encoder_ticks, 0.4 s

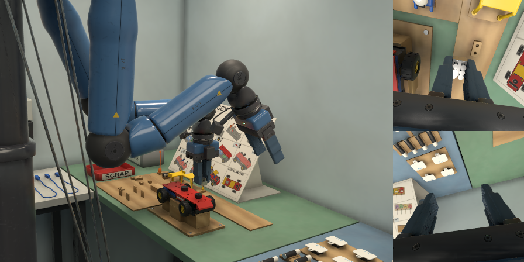R joints 11 -11 134 2 -93 -3, 439 -281 259, 50 -7 -87, 14 99 0, 68. L joints -18 14 77 0 -90 -72, 502 81 76, 1 0 -100, 100 0 1, 21. Torso joints 796. Base. Camera -414 -1189 595, 56 80 -23, 82 -57 2
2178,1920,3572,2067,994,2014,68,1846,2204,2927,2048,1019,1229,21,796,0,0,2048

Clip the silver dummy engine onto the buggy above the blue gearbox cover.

2177,1920,3571,2067,994,2015,68,1759,2078,3182,2049,886,1310,0,796,0,0,2048
